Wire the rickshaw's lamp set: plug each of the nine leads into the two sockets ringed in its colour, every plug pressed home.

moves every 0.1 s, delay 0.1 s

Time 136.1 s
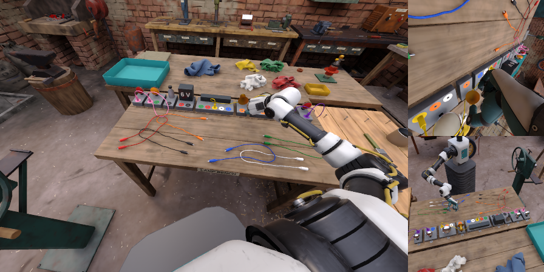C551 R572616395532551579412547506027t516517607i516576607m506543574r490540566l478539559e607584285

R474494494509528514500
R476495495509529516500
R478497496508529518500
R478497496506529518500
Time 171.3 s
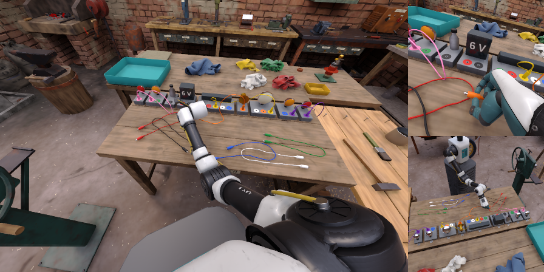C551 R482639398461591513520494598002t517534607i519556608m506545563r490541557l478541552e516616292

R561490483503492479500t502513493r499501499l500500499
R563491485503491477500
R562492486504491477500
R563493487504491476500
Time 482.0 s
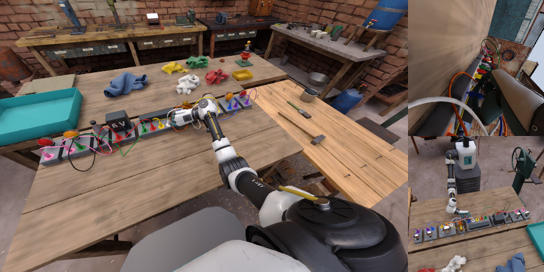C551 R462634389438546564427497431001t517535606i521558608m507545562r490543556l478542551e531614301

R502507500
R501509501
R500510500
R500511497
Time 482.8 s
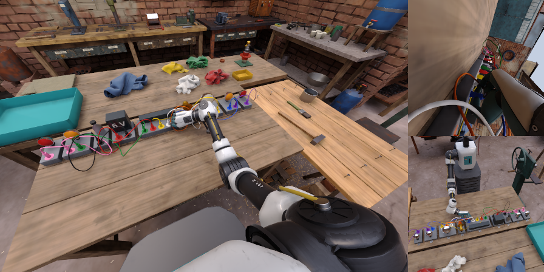C551 R463637390438546564427497431001t515536606i518558608m507545562r490543556l478542551e531614301

R504511501
R502511500
hold
hold
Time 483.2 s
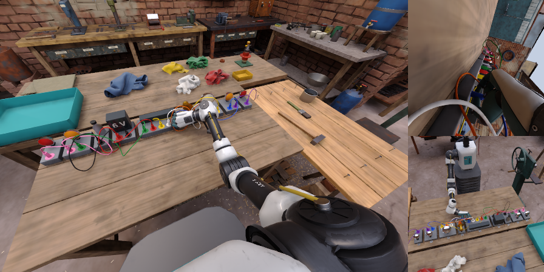C551 R463637390438545564427497431001t515536605i518558608m507545562r490543556l478542551e531614302

R500504499t505515492i504484490m500500501
R499499498t503504499i501496496m500499505r500499502l500500502
R500498497t501490501i499511499m500498508r500498507l501497505
R502497495t499483502i498518500m500497509r500497508l501497507
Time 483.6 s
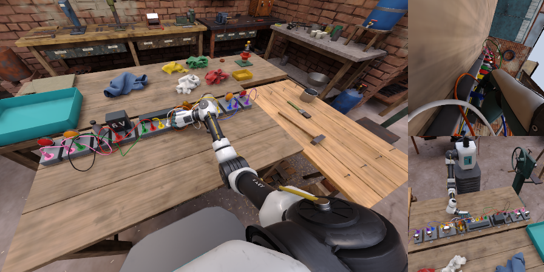C551 R463637389438547563427497432003t516534606i518560607m507544567r490542559l478541553e531614301

R506494491t500482501i498519500m499500507
R510489487i499510500r500499504l500500504
R515489483t501496499m500501502l500500502
R518489480
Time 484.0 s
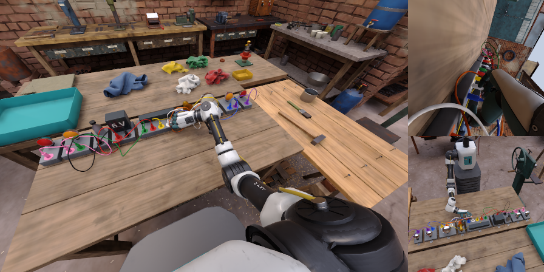C551 R467634385439547564427497432028t516517607i516577607m506544574r490540565l479539559e535618297

R522488475
R524486472
R525484472i500499500
R523482473
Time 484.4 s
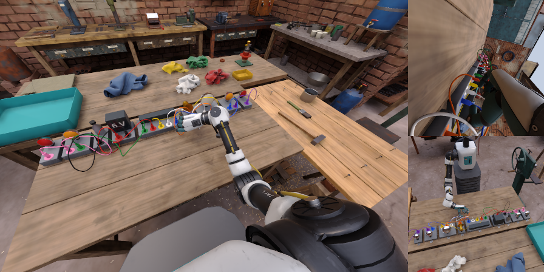C551 R477629374439547564427497432028t516517606i516577607m506544574r490540566l479539559e548623289

R519482478
R514484483
R507490491
hold
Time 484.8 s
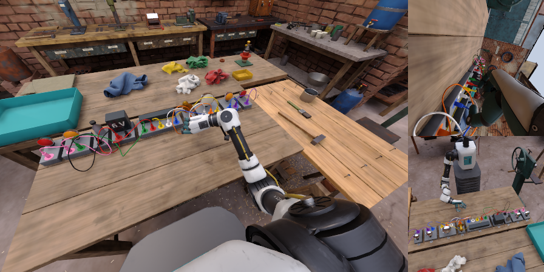C551 R483623368439547564427497432028t516517606i516576607m506544574r490540566l479539559e557623286

hold
hold
hold
R504492491
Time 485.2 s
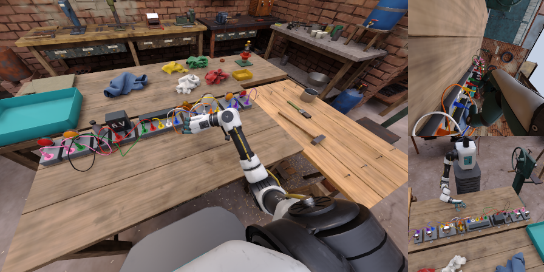C551 R483623368438547563427497431028t516517606i516576607m506544574r490540566l479539559e558623286

R509486482
R515479473
R517475468
R518473466
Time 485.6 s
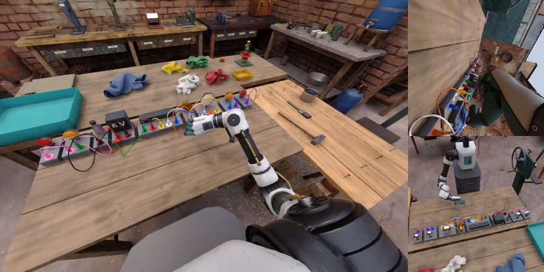C551 R488617360439547564427497432028t516517606i516576607m506544574r490540566l479539559e566622283

R516475468
R513479474
R509484481
R504491489
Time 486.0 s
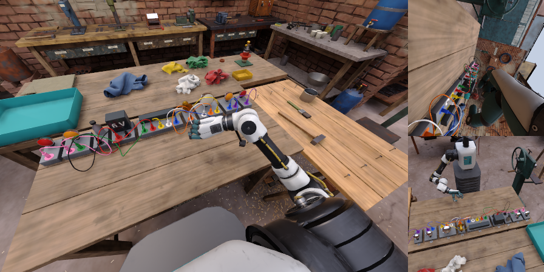C551 R495607348439547564427497432028t516517606i516576607m506544574r490540566l479539559e591609280

hold
hold
hold
hold
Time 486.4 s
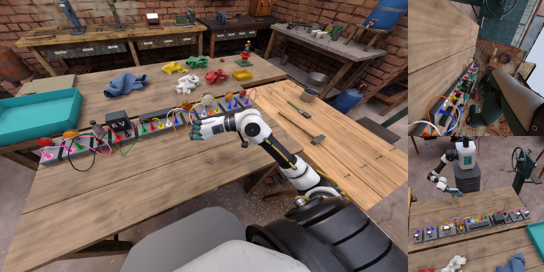C551 R495607347438547564427497432028t516517606i516576607m506544574r490540566l479539559e593607280

hold
R498499500
hold
hold
hold
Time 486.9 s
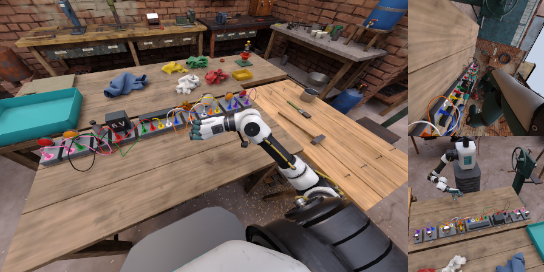C551 R495607347438547563427497431028t516517606i516576607m506544574r490540566l479539559e592608280

hold
hold
hold
hold
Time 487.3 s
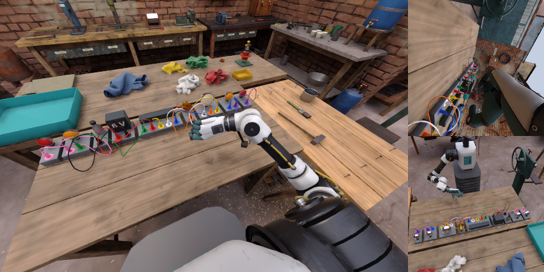C551 R495607347438547564427497431028t516517606i516576607m506544574r490540566l479539559e592608280

hold
hold
hold
hold
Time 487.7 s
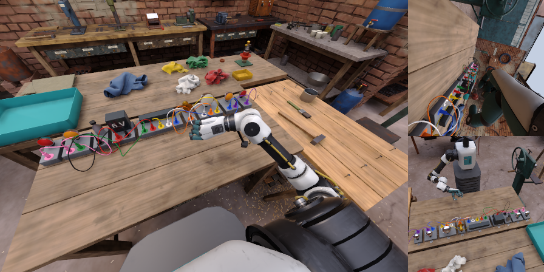C551 R495607347438547564427497431028t516517606i516576607m506544574r490540566l479539559e592608280

done
